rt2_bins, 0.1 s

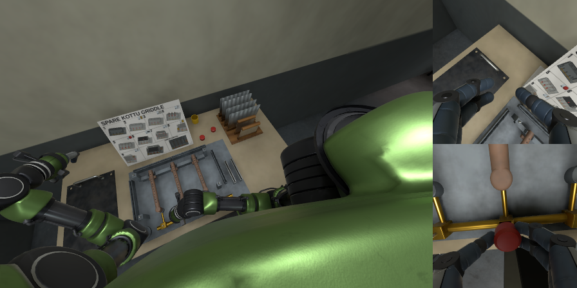R 182 96 74, 0 0 -100, -1 -100 0, 24, tips 0 -19 144, 12 22 146, -12 23 146. L 482 415 330, 47 31 -83, 62 -78 6, 30, tips 0 24 145, 12 -23 147, -12 -23 147. Base. Camera 92 -24 845, 44 -19 -88, -39 -92 0

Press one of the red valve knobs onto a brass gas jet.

0 128 128 124 128 128 128 236 128 128 128 128 128 128 128 128 128 128 128 128 128 128 128 195 128 128 128 128 128 128 128 128 128 128 128 128
